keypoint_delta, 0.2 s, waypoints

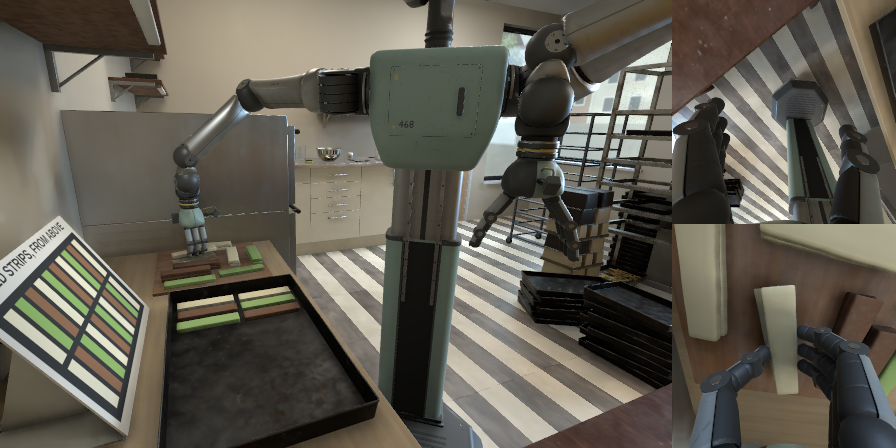R -474 417 1133, 0 100 1, 61 1 -80, 29, tips 0 -24 145, 23 22 146, 0 23 146, -23 23 147. L 328 196 588, 0 100 0, -96 0 27, 126, tips 0 76 145, 23 -74 147, 0 -74 147, -23 -74 147. Base. Camera 472, 0 27 96, 100 -2 0

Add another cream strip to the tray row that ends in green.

R519485459509499491489500514t500503499i500499499m500499500r500499499 L500500500501500500501500500 B500500500
